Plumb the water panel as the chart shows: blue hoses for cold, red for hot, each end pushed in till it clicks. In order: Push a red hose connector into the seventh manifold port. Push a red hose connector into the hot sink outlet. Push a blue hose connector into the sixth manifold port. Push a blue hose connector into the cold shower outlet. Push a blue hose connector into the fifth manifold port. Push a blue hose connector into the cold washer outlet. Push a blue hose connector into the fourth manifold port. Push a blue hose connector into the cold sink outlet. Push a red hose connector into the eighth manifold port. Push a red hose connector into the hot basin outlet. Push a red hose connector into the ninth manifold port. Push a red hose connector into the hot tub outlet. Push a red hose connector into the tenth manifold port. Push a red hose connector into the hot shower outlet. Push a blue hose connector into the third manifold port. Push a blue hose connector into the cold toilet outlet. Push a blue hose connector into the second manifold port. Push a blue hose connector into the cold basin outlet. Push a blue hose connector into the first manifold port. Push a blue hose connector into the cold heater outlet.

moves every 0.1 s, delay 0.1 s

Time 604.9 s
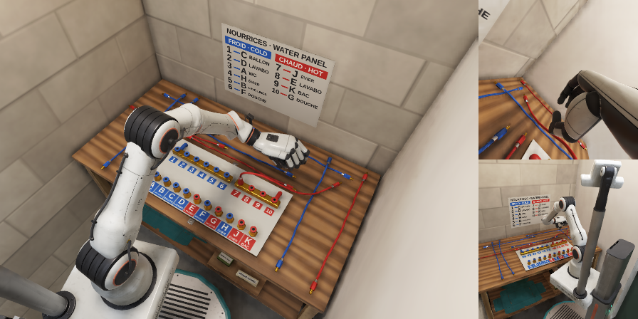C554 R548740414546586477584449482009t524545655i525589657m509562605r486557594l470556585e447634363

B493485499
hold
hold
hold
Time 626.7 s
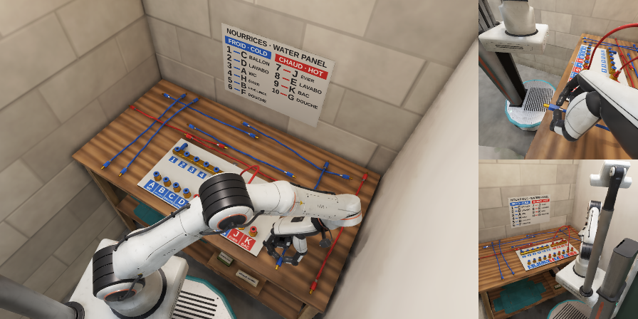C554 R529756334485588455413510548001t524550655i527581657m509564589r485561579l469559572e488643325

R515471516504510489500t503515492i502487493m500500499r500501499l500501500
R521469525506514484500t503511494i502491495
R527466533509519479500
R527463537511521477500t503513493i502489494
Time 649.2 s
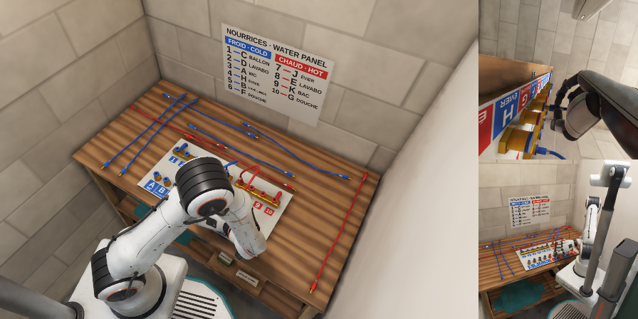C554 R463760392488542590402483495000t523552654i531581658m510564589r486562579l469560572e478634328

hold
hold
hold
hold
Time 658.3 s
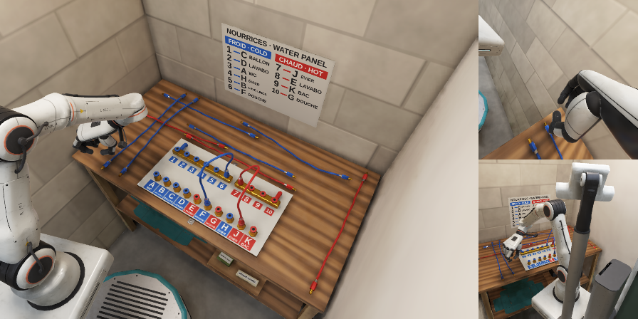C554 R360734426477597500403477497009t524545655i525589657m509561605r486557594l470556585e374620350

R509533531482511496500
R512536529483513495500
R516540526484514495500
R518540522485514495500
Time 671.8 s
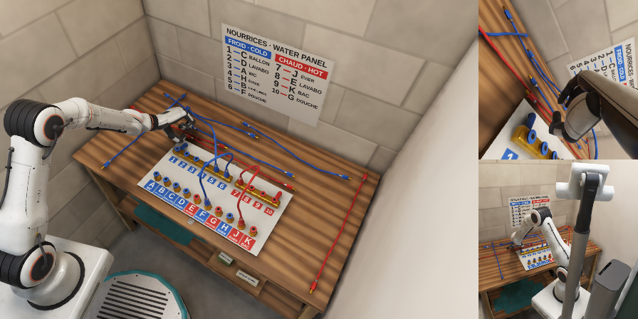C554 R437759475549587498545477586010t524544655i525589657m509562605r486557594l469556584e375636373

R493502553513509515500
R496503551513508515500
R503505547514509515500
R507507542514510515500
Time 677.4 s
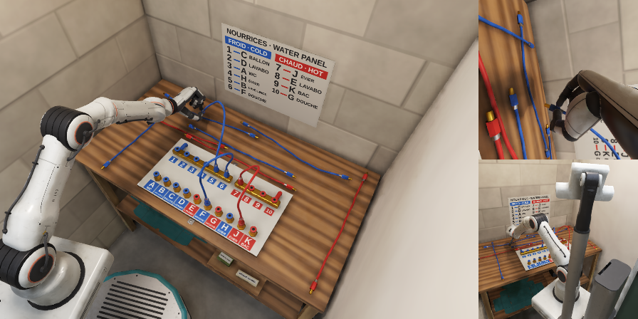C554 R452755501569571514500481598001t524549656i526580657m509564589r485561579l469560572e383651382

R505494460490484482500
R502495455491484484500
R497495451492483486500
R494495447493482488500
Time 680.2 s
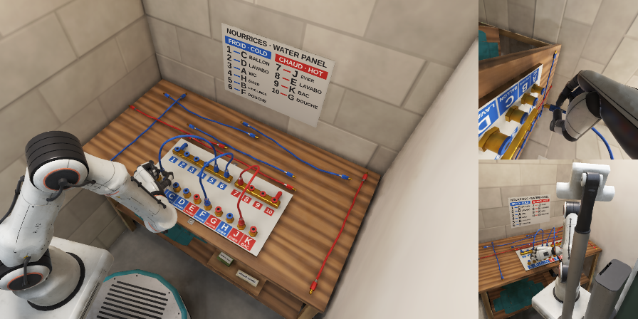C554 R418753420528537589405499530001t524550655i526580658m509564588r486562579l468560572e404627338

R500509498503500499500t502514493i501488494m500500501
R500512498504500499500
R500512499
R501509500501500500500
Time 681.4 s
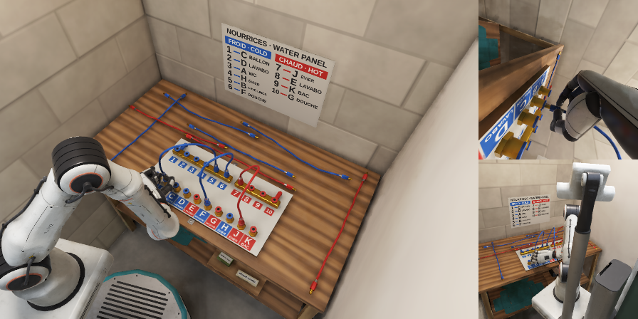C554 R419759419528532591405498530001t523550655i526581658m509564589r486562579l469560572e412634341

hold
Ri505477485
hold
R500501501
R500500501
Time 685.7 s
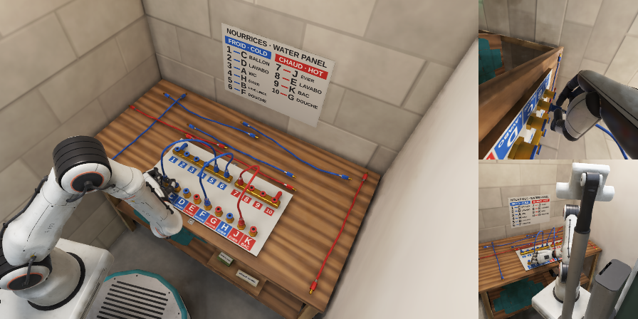C554 R419764419525542587405494530000t523551655i526581659m509564589r486562579l469560572e412634341

hold
R499501499
R499504499
R499502498t504521488i505477485
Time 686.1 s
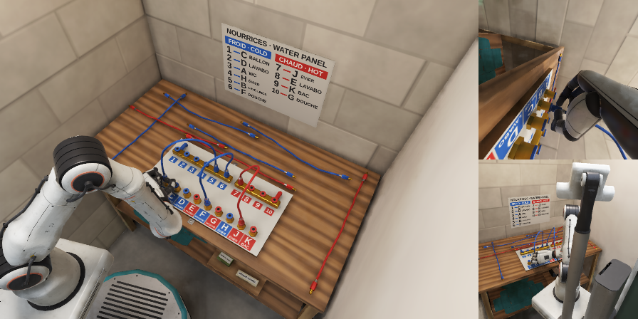C554 R419764419525541587405495530000t522551655i525581659m509564589r486562579l469560572e412635341

R500500499i505476484
R500499499t504523487
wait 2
R500501499t502512494i502487492
Rt500499500i500499500
R500502498i500501500
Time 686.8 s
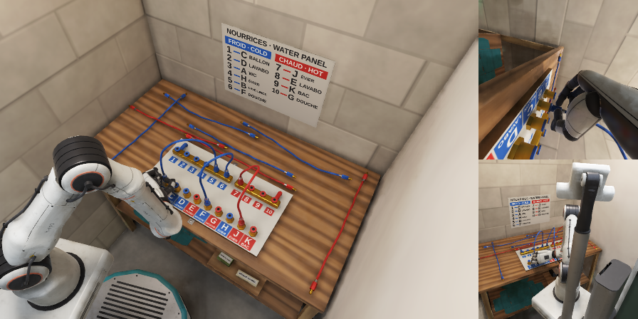C554 R419764419525542587405494530000t523551655i527581659m509564589r486562579l469560572e412635341

R499502497t500498500i500502500
R499499496t500497500i500503500
R498495495t500496500i499505499m500499503r500499502l500499502
R496491493t501494500i499507499m500499508
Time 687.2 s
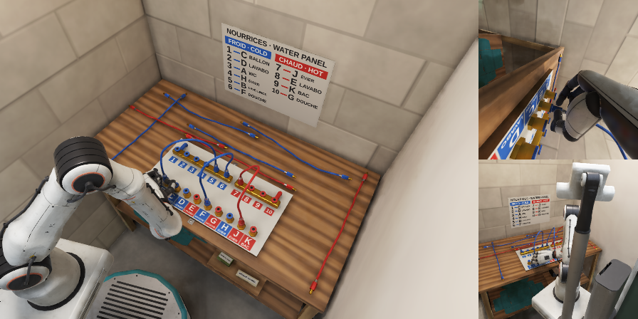C554 R419764418525542587405494530003t523550655i527583659m509564589r486562579l469560572e412635341

R494487491499500501500t502496500i499504498m500499508r500497508l501497507
R490482491497501501500m500500509r500498505l502496506
R487478494495501502500i499500499m500499508r500498508l501498507
R484474500493502503500m500499506r500499507l501500505
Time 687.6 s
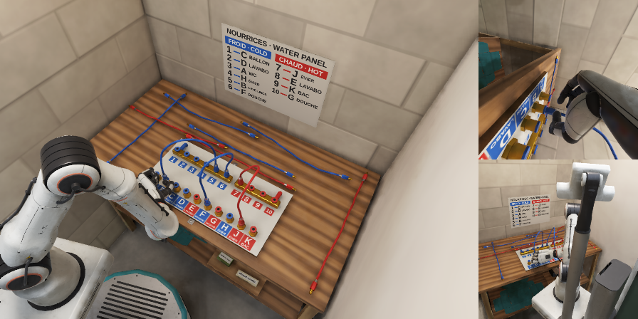C554 R416759414525544586405494531010t524544655i525589657m509563598r486559586l469556579e407629337

R482471506491503503500m499500503r500498505l500501504
R480470509490504503500m499500502r500500503l501500502
R481469512490505504500r500500501
R482467516490507506500i500499500m500500501
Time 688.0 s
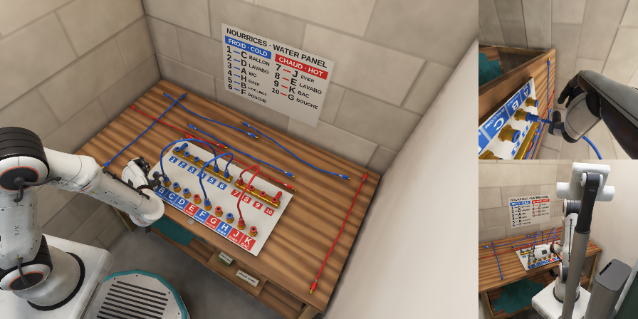C554 R409748415527556578407495536010t524544655i525589657m509562604r486557593l470556584e387616331

R483465520490511508500
R486466524490515511500
R490468528491518513500
R496473531492521516500
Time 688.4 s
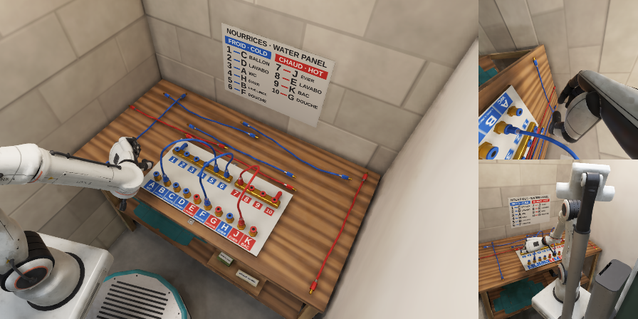C554 R401734423532572562416492553010t524544655i525589657m509561605r486557593l470556584e365610320

R501479532493523518500
R506486528494521517500
R508491523496518514500
R508496516498514510500
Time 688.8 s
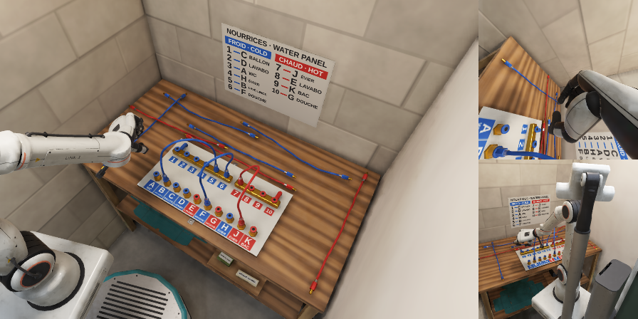C554 R401726435529586541441483579010t524544655i525589657m509561605r486557593l470556584e362609318

R506499510499509507500
R503500504500504503500
hold
R501499499
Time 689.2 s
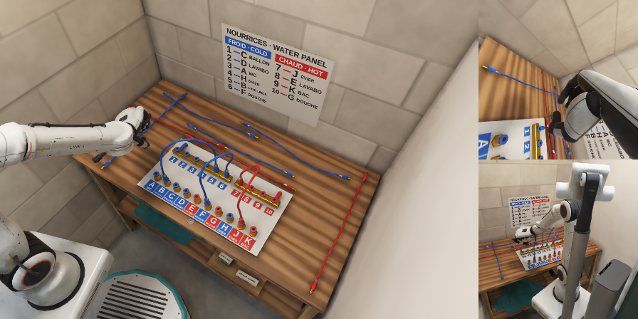C554 R403725440525591533456480587010t524544655i525589657m509561605r486557593l470556584e363610321

hold
hold
hold
hold
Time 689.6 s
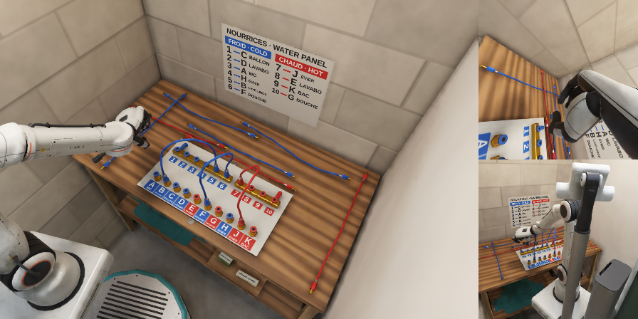C554 R403725440525591534456480587010t524544655i525589657m509561605r486557593l470556584e363610321

R500501500
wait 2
R500499499
hold
B504500500
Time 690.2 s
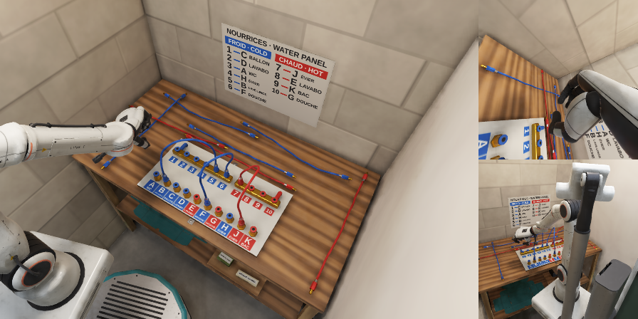C554 R403726440525591534456480587010t524544655i525589657m509561605r486557593l470556584e364610321

R500499499 B515502500
B530504500
B543506500
B552506500
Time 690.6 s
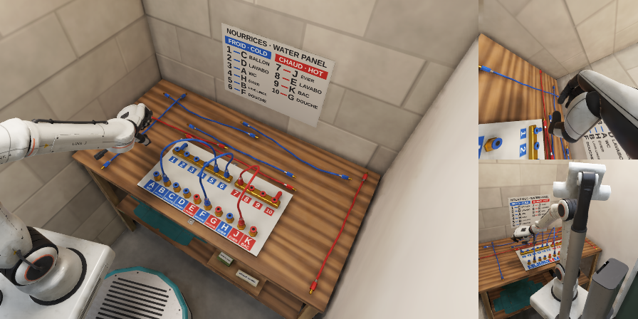C554 R404725446525590535455479587010t524544655i525589657m509561605r486557593l470556584e364610327

B556507500
B554507500
B547506500
B536504500
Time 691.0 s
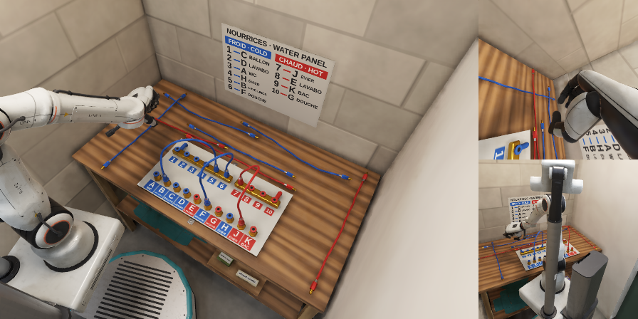C554 R406726470525591534456480587010t524544655i525589657m509561605r486557593l470556584e367610351

B522503500
hold
hold
hold
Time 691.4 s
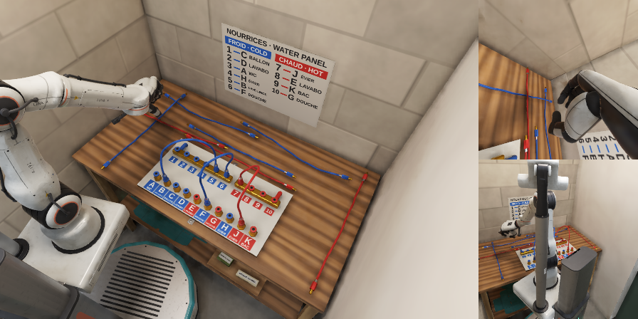C554 R407726481525591534455480587010t524544655i525589657m509561605r486557593l470556584e368609361

hold
hold
hold
hold
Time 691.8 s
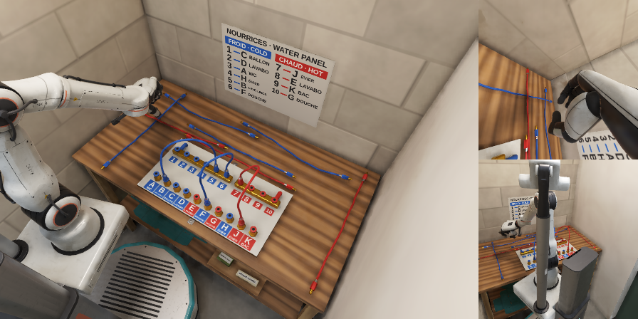C554 R407726480525591534456480587010t524544655i525589657m509561605r486557593l470556584e368610361

R503500502499503502500
R506502506499507505500
R511504511498512509500
R516508515497516512500
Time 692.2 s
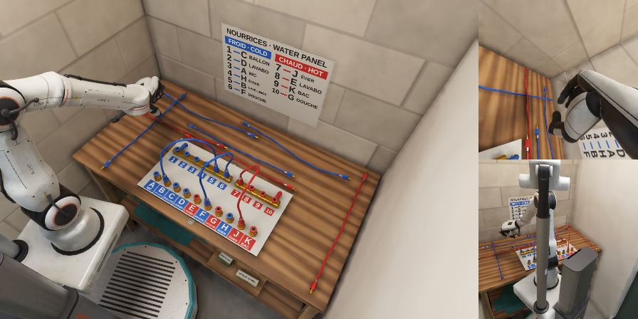C554 R408726481524592532461479590010t524544655i525589657m509561605r486557593l470556584e369610363

R522512518497520515500
R528517518497523518500
R533523517497523520500
R535528515497521521500
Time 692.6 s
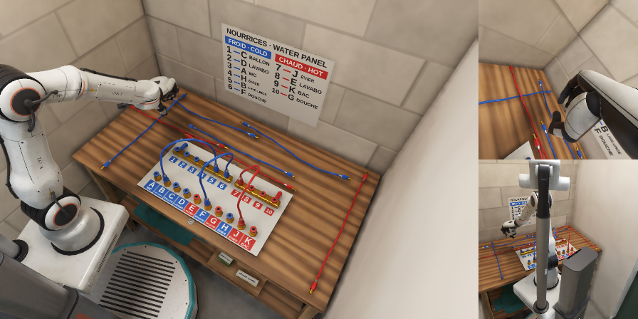C554 R417732489509597521493480598010t524544655i525589657m509561605r486557593l470556584e376613373

R537533511497519521500
R538537508498518521500
R538541504498518520500
R536542501497516519500
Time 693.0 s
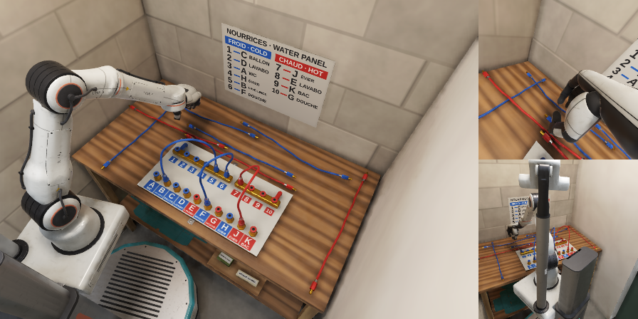C554 R431747494481597515527490596010t524544655i525589657m509561605r486557593l470556584e391623389

R531542500498514517500
R524537500498512513500
R514530500499509509500
R506523501499506505500
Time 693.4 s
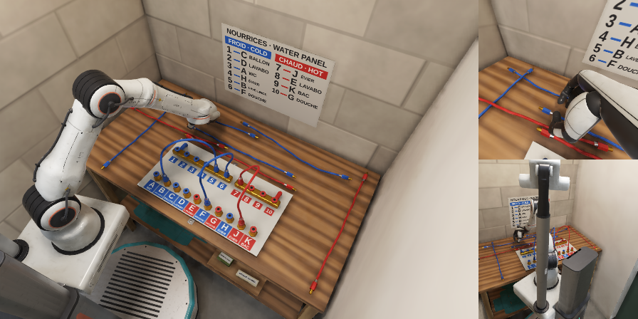C554 R443765496459590516547506588010t524544655i525589657m509561605r486557593l470556584e406637398

R500513501500504502500
R497505502
R497501501
R498500500
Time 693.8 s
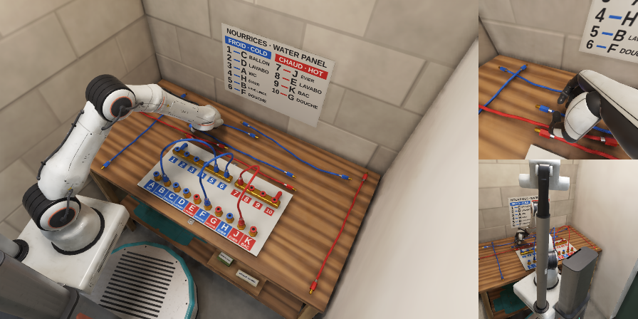C554 R444772496455588518552509585010t524544655i525589657m509561605r486557593l470556584e409642401

hold
hold
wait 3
R499498499
hold
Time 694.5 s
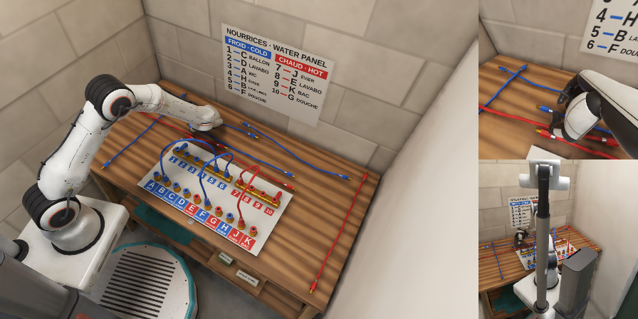C554 R444772497456588518552509585010t524544655i525589657m509561605r486557593l470556584e409642401

hold
hold
R497502501
R494504502
R490508505501499501500
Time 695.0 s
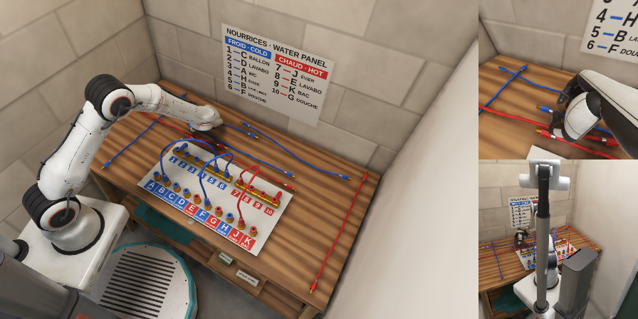C554 R443772497456588518552509585010t524544655i525589657m509561605r486557593l470556584e409642401

R488510507
R489512506501499501500
R491511504
R494509502
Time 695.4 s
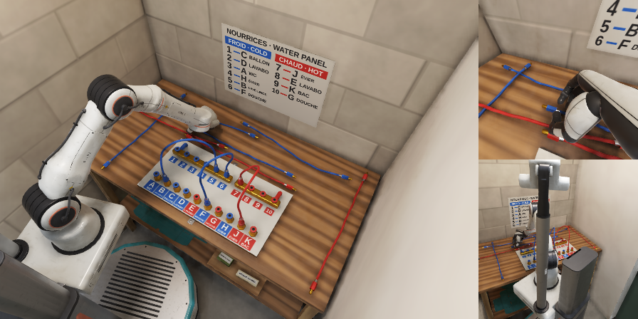C554 R439777500454587518551509586010t524544655i525589657m509561605r486557593l470556584e409645404

R496505501
R498501500
hold
hold
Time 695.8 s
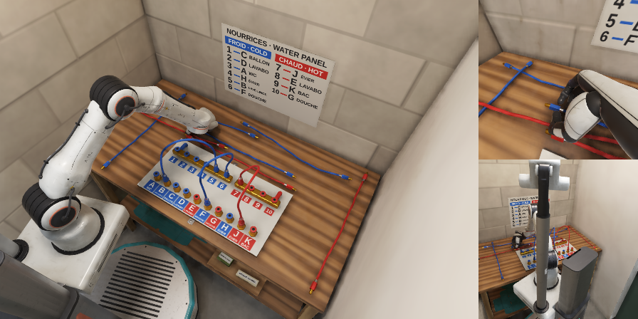C554 R437780500454587518551509586010t524544655i525589657m509561605r486557593l470556584e409646405

hold
R500500500500501500500t500505500i501495500
R500500500499502500500
Rt500504500i501494500
Rt500503500i500494500
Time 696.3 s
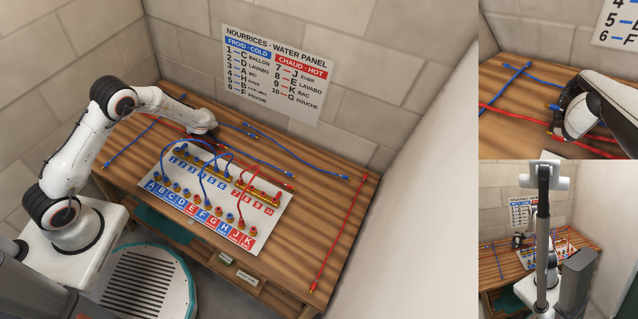C554 R437780501454587519552509585004t524548655i526585657m509561605r486557593l470556584e409646406

R500499499i500495500
Rt500503500i500494500
Rt501506496i502492495m500500498r500500499l500500499
Rt502515491i503484489m500500496r500500496l500500496
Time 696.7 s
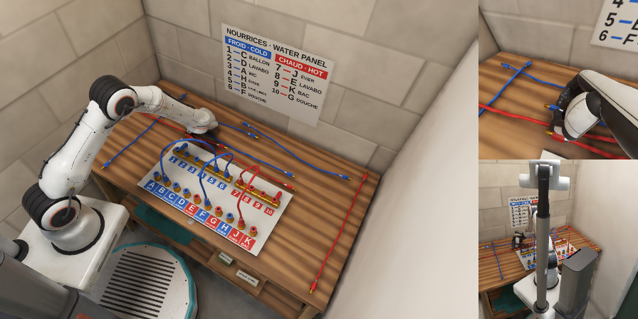C554 R437780501454587519552509585000t524550656i526581658m509562605r486557593l470556584e409646406

Rt503523487i505479485m500500495l501500496
Ri504480487m500500495r500500496l501501496
R499498499t503526486i504478487m500500496r500500496l501501496
R499495499i504478487m500500496r500500496
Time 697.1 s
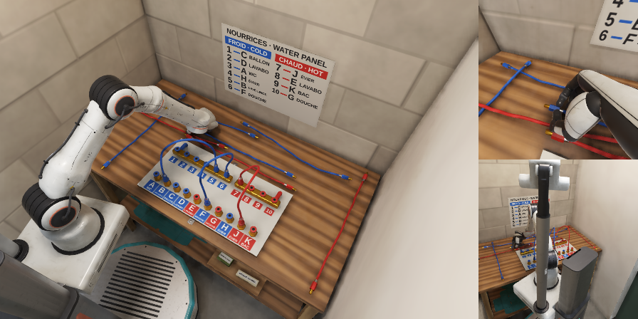C554 R437780501454587519552509585001t524549656i526580656m509562599r486557589l470556580e409646406

R500492500m500500496r500501496l500501497
R503485502501500498500m500500496r500501496l500501497
R506477505503501497500i503478486m500500496r499501496l500501497
R512468511505502496500m500501496r499501497l500501497
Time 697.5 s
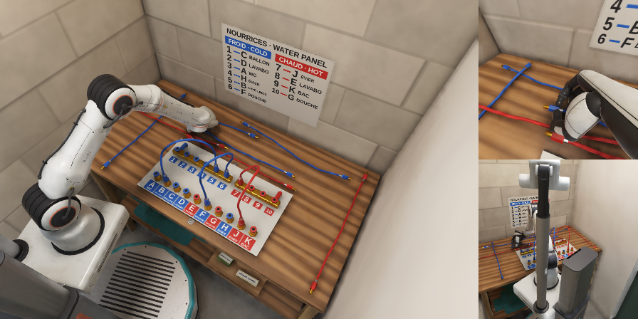C554 R438777501455587519553508585000t524549656i528580657m509562594r486558584l470557576e408644405

R518462516506503494500
R523456520508504492500t504525485m500502498r500502498l500501499
R526452521509505490500
R525451520509505490500
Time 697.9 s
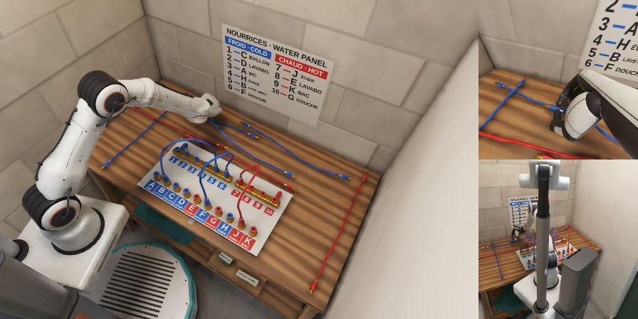C554 R446761509464589530557495582001t524549656i526580657m509563590r486559581l469559573e405638401

R524448520510505490500t504526485m500500499r499502499
R522446518509506489500
R519445515509506490500
R515442514509505490500
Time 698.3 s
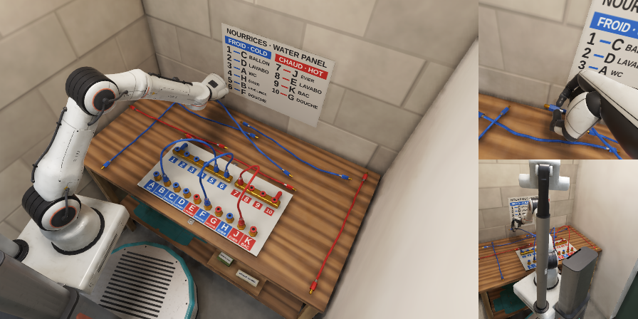C554 R458739518481588544561476576002t524549656i526580657m509564589r485561580l469559572e400633397

R512441512509505490500
R506439511509504490500
R501439509508503490500
R495440506508503490500
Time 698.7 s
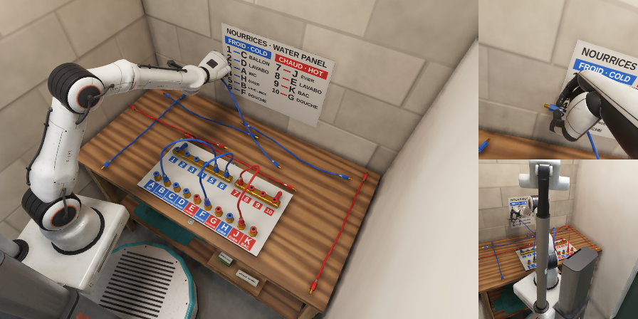C554 R464713525496583556561457567001t524549656i526580657m509564589r485561579l469559572e394626392

R491439504508503489500
R486443501507502490500
R482445499506502490500
R478451495505503489500
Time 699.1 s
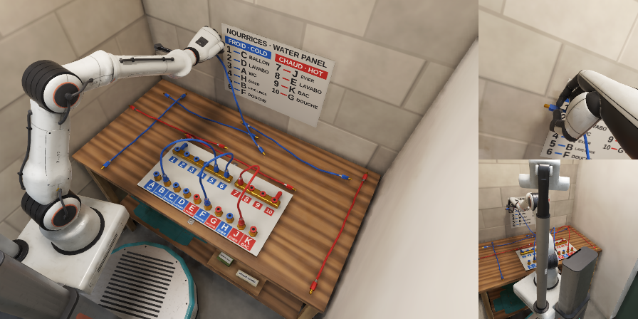C554 R461686528511575565556441559001t524549656i526580657m509564589r485561579l469559572e386620385

R476461492503503489500
R476474489501503490500
R478488486499504490500i505479487
R482505481495506491500
